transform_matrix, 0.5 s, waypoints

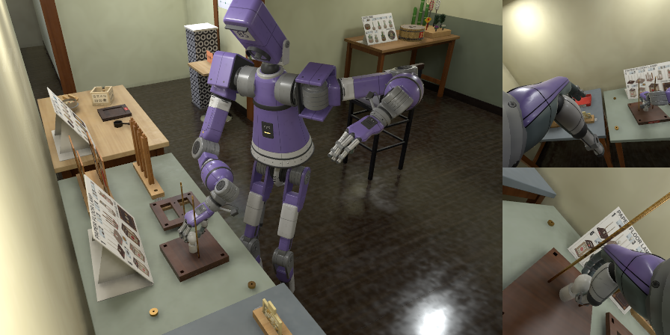R 481 -75 98, 9 -29 -95, 89 -41 21, 39, tips 15 18 125, 24 73 125, 6 72 126, -10 42 58. L 288 401 490, 17 -38 -91, -95 20 -26, 96, tips 15 12 123, 21 -106 124, 4 -106 125, -13 -107 122. Base. Camera 1375 747 1095, -73 -45 -51, -52 85 -2
right matrix: 0.449 0.889 0.090 0.481 0.865 -0.407 -0.294 -0.075 -0.224 0.210 -0.952 0.098; gripper: 0.039; thumb: 0.015 0.018 0.125; index: 0.024 0.073 0.125; middle: 0.006 0.072 0.126; ring: -0.010 0.042 0.058
left matrix: -0.278 -0.946 0.168 0.288 -0.902 0.197 -0.384 0.401 0.330 -0.258 -0.908 0.490; gripper: 0.096; thumb: 0.015 0.012 0.123; index: 0.021 -0.106 0.124; middle: 0.004 -0.106 0.125; ring: -0.013 -0.107 0.122
base: 0.000 0.000 0.000

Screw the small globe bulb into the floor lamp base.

right matrix: -0.374 0.885 0.277 0.479 0.901 0.418 -0.117 -0.075 -0.219 0.206 -0.954 0.099; gripper: 0.021; thumb: 0.015 0.023 0.125; index: 0.024 0.070 0.125; middle: 0.006 0.069 0.126; ring: -0.010 0.041 0.066
left matrix: -0.278 -0.946 0.168 0.288 -0.902 0.197 -0.383 0.401 0.329 -0.258 -0.908 0.490
